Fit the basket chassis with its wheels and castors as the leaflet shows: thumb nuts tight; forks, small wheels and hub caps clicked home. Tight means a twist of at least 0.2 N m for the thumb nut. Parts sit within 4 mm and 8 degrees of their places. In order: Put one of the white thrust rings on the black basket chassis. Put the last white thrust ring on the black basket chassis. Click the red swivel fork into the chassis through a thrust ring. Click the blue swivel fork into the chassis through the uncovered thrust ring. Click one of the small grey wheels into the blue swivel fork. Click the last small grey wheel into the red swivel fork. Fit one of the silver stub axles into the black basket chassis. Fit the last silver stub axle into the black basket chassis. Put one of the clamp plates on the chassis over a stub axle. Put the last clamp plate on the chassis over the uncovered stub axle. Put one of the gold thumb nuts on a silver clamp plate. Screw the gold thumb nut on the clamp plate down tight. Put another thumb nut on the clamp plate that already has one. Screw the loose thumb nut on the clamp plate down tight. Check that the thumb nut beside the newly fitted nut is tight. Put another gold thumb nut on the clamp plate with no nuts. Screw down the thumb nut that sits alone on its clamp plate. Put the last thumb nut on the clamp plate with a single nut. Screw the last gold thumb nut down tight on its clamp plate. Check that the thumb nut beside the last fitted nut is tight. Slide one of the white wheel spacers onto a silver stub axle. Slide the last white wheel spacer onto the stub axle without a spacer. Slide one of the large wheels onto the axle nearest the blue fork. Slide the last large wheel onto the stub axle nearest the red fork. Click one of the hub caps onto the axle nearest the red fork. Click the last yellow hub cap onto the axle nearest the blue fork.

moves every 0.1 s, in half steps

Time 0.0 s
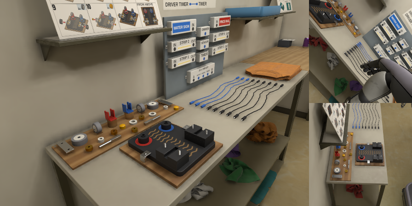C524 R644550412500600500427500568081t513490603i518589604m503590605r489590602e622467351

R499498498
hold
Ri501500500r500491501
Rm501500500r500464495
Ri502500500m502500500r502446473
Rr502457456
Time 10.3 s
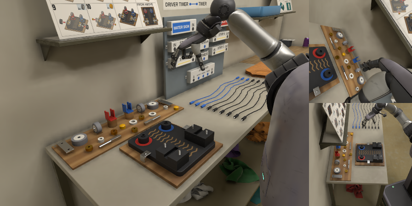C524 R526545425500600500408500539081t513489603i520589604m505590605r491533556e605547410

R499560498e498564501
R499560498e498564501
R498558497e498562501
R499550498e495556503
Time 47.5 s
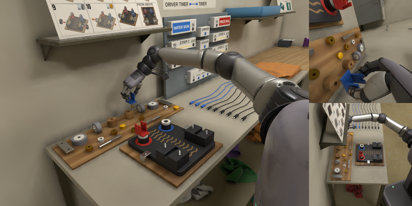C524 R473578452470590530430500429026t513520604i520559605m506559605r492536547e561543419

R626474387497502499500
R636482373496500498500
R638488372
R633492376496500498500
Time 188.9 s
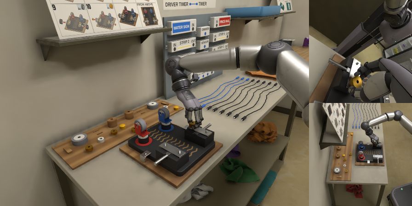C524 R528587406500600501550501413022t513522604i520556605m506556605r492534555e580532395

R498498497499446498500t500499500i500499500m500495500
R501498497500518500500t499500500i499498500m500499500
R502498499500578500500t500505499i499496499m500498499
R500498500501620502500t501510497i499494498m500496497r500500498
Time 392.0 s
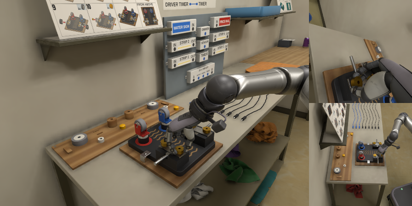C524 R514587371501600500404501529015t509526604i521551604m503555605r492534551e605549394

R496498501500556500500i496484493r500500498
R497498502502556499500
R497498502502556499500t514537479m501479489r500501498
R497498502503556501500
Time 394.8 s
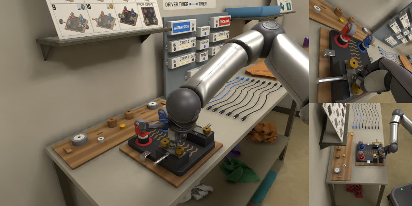C524 R511587373499600501507499600000t524544600i517543602m506551606r491536546e569519388

Rt493484505i499508503m499497499r501498505
R505494494t493484504i500509502m499498499r500498506
R505488494t495493501i501505501r500498506
R504480495t494497500i501502500
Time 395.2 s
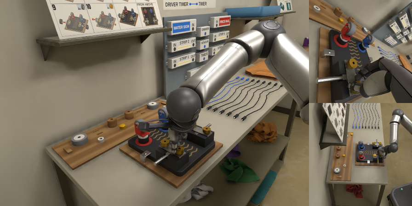C524 R511587373499600501507499600011t519528605i516551604m505552607r492534553e570519388

R504476495t494497500i502503501m500499499r500500502
R504480495t494499499i502502501m500499498
R505486494t493498499i501503501m500501498
R505492494t498498499i501502500m500503499
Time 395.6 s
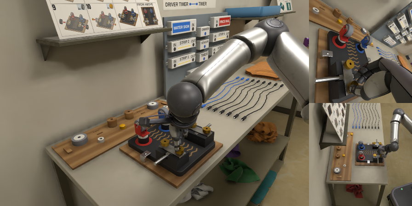C524 R512584372500600501507499600015t512525604i518554605m505552605r492534555e571518387

R504496495t501497500i501502500m500504500
R504498495t502497500i501502500m500504500
R505498494t501497500i501503500m500504500
R507498495499500498500t500497500i501503500m500504500
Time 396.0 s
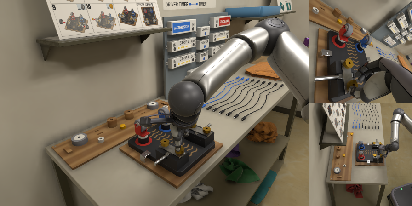C524 R513583372500600501507499600023t513522604i519557605m505556605r492534555e571518387

R507498495
R505498497t500497500i500503500m500503500
R504498495
R504498495t500495500i500504500m500504500
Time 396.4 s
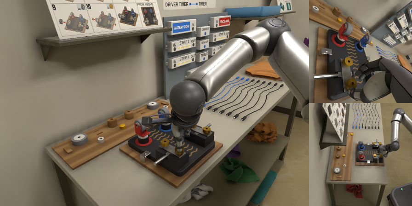C524 R514583371500600500507500600029t512519604i520560605m505560605r492534555e572518388

R505498494
R504502495
R502512496
R501520497
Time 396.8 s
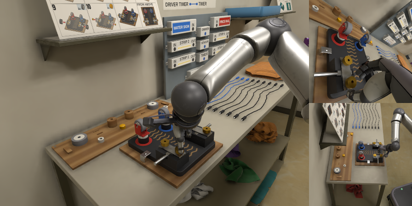C524 R514584371500600500507500600036t512515604i520563605m505563605r492534555e572518388

R501524497
R501520497
hold
hold
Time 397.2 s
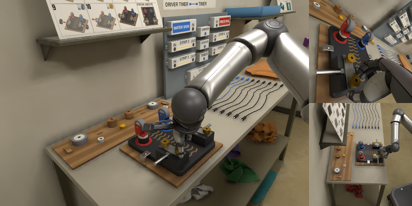C524 R514587371501600500507500600036t512515604i520563605m505563605r492534555e571518388

hold
hold
Rt500502500
Rt501506500i500498500m500498500r500500499
R499498498500488500500t500501500i500500501m500500501r500501500
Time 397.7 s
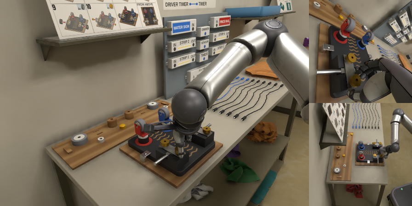C524 R514587371501600500507500600032t513518604i520562605m505562605r492534555e570518388

R494498499498456501500r500500501e537520516
R491500501498420501500r500500501
R493500500498394501500
R497498499500382500500i500500499
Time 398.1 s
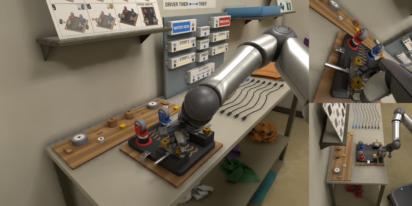C524 R513587371500600499475501597034t513516604i520563606m505563606r492534556e579522391

R501498497501376502500
R501498494501374502500
R501498494501374502500
R502498496501374502500
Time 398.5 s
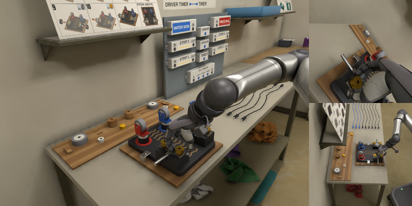C524 R514587371501600499416502554035t513516604i520563605m505563606r492534556e598539395

R501498497502374503500
R499498498502386503500
R497498499501420504500
R497498499501454504500
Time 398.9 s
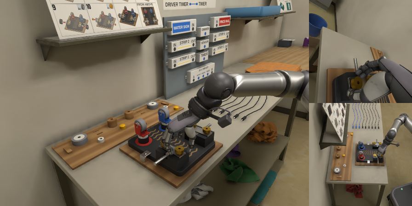C524 R514587371501600499400501501035t513516604i520563605m505563606r492534556e607553393

hold
hold
hold
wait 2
R500500500502502499500
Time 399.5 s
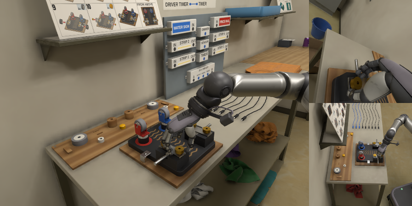C524 R514587371500600499400499495035t513516604i520563605m505563606r492534556e608555393

Rt500504500i500496500m500495499
Ri500490500
R499498498502500499500t500504500i500496500m500495499
Rt500503500i500496500m500496500
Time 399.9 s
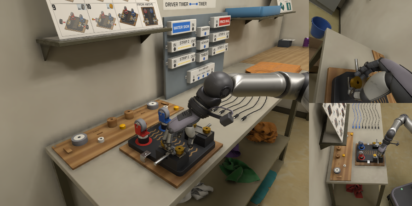C524 R514587371500600500400500496026t513520604i520557605m505559605r492534556e608554393

Rt500503500i500497500m500496500
Rt500503500m500496500
Rt500499500i499500500m500501500
Rt501515496i499494498m500494498r500500498
Rt503530488i498486495m499487494
Rt505539480i498480492m499481491r500500497
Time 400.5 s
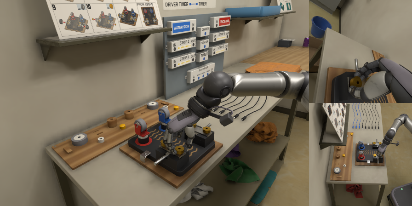C524 R514587371500600500400500496019t512524604i520554605m505555605r492534555e608554393

R499500498500502500500t505536481
R498498497500516500500t506535482r500500498
R496498498500532500500m501482492r500500498
R496498498500544500500t507536480i494484493m501481491r500500498
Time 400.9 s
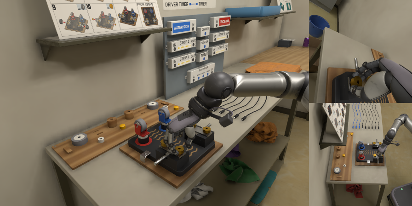C524 R514587371500600500400500500015t511525604i523550604m504554604r492534552e608554393

R496498498500550500500t508537479m499480490r500500498
R498498497500552500500r500500498
R498500497500552500500
R498498497502552499500t512538479i497482492r500501498
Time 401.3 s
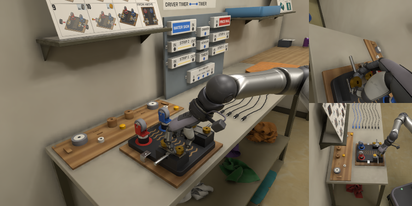C524 R514587371500600500403500525016t507525604i520552605m510555605r492534550e605549394

R498498497502552499500
R499498498500552500500t516538479m494479489r500501498
R498498497501552502500e458448502
R498498497501552502500t519538478m494478488r500501499
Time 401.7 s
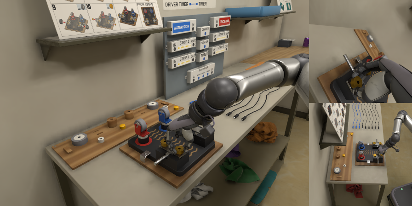C524 R514587371501600500414501551014t505525603i524548604m510555605r492535548e600541395

R498498501502554499500
R498498501500554500500
R498498501500554500500
R499498503500554500500t517538477i494488494m496476487
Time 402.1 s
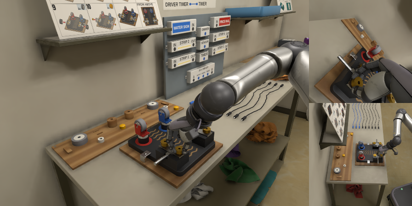C524 R513587371501600500434500575013t507526603i523546603m508557605r492536547e592532394

R499498503500554500500
R499498503500554500500
R499498503502556499500
R502498503502556499500t518538477m496475487
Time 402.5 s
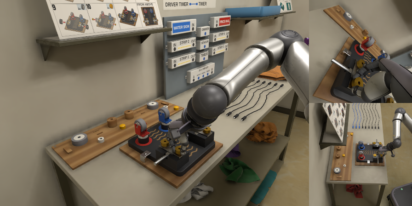C524 R513587371500600500457500590014t508526603i521548604m508556605r492536547e583525392

R502498503502556499500e445474487
R502498503500556500500
R504498502500556500500
R510500500499554498500t498528483i497486494m498477489
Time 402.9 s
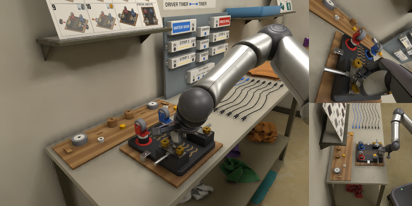C524 R511588372500600500484500599000t524543597i519545602m505550604r492536547e575521390

R512496489500550500500t494519488
R512496485501538497500t492512493i498486494
Rt493513492i498485493m498481490
R511498488t493514491i498485493m497480489
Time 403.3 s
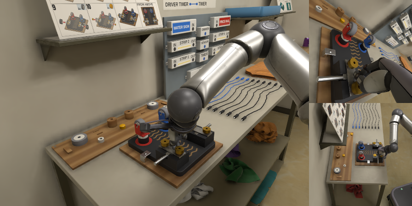C524 R511587373500600501506499600000t525549595i517544603m506550605r492536547e570519388

R513498487499504498500
Rt494514490i499484492m498479488
Rt493512493i498486493m497481490r500501499
Rt492505497i499490497m497484493r500501498
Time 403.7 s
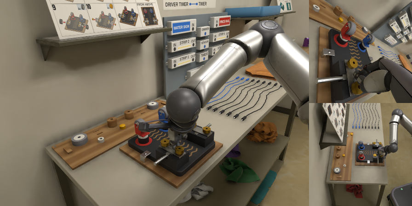C524 R511587373499600501508499600000t526549596i518543603m506550605r492536547e569518388

R503496493500500500500t491498500i499494499m498487495
Rt489492503i499498501m500491497r500501498
R501498494t489485505i500502502m503496498
R503498493500500500500t490486504r500500501
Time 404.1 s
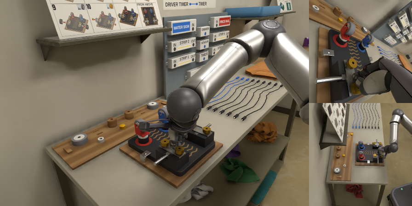C524 R512587373499600502508499600000t524543597i518544605m505551606r492537545e569518388

Rr500499503
Rt493496501i500498499m500493497r500498504
Rt495501501i500497499m499491496r500499504
Rt495498502i500499499m500494497r500499504
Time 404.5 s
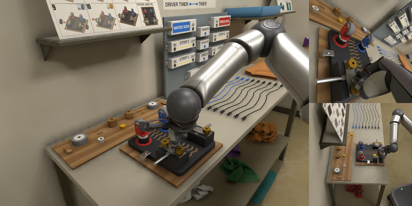C524 R511587373499600502508498600000t520538599i518546606m505551606r492535549e569518387

R503498493t494493504i501503500m500497499r500499505
R503492493t493490504i501505500m500499499r500499506
R503486493t492489505i501504500
R504482492t491488505i501502500m500498499
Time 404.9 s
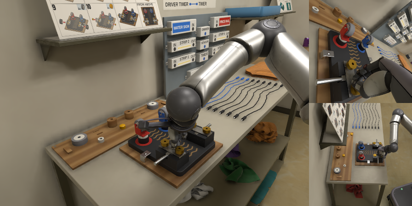C524 R511586373499600502508498600002t519536600i519549606m505552606r492534554e569518387

R505482494t490485505i501503500m500500499
R507486493t489486503i501502499
R507492495t492488501i500505500m500503499
R504496495t500497500i500504500
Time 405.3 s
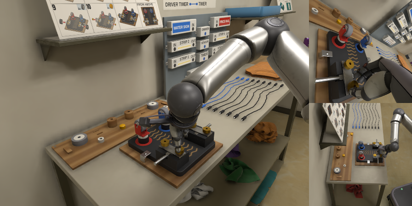C524 R512584372499600502508499600021t508520606i520553605m505553605r492534556e571517387

R504498495499500498500t504501499i500504500m500504500
R505496494i500503500m500504501
R505496494499500498500t503500499i500504500m500504500
Rt501497500i500504500m500505500
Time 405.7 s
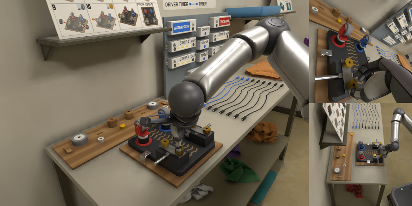C524 R513583372500600501508499600025t512520605i520557606m505558605r492534556e571517387

R504498495497500499500t501496500i500505500m500505500
R504498495t500496500i500505500m500505500
R504500495
R504508495
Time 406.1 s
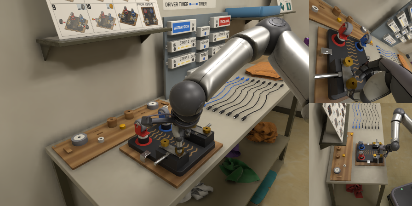C524 R514583371500600500508500600035t512516605i520563606m506563605r492534556e572517387

R502516496
R501522497
R501522497
R501516497
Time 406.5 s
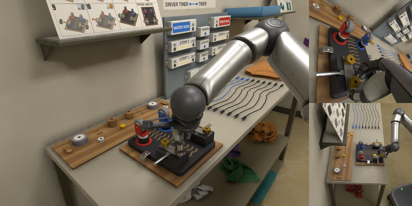C524 R514586371500600500508500600036t512516605i520564606m506564605r492534556e571518388

hold
hold
hold
R498498501502454499500i500499500m500499500e537520516
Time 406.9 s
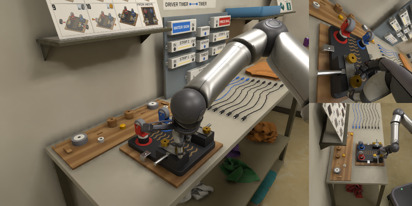C524 R514587371500600500508500600036t512516605i520564606m506564605r492534556e570518388

R497498502502408499500
R498498501500372500500
R500498500500356500500
R501498497500350500500
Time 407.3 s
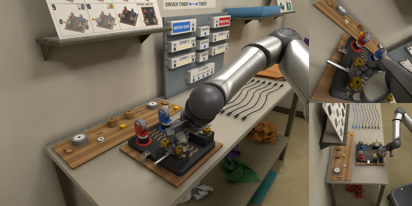C524 R514587372501600499455502589035t512515605i520563606m506563605r492534556e585526393

R499498496501356502500
R499498496502394503500
R498498497503436505500
hold
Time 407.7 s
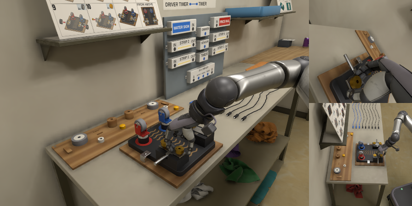C524 R514587371500600499411501545035t512515605i520563606m506563605r492534556e603545395

hold
hold
hold
hold
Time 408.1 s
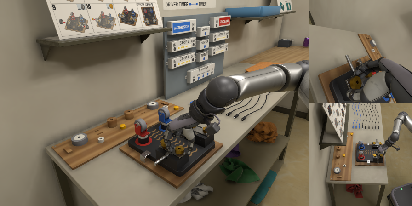C524 R514587371500600500409500541035t512515605i520563606m506563605r492534556e604546394

R501498497500502500500
R501498497501502497500t500505500i500495500m500496500
Ri500494500m500495500
Rt500505500i500494500m500495500
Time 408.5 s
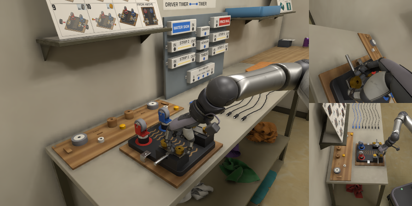C524 R514587371500600500409500541029t512519605i520559606m505560605r492534556e603546394

Rt500505500i500494500m500495500
Rt500505500m500495500
Rt501504499i500497499m500499499
Rt502518494i499491497m499493497r500500498
Rt504530487i498484494m499487494
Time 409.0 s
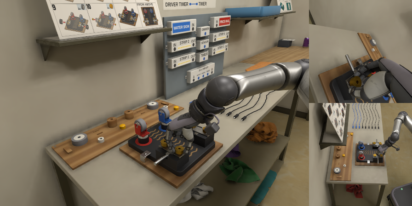C524 R514587371501600500409501542021t512523605i520555606m505556605r492534556e603545394

R499500498500504500500t504534483i497482493m499484493r500500497
R498498497500516500500t505535481i497480491m500484492
R498498497500532500500t506537479i496477490m500482491r500500498
R498498497500544500500r500500498
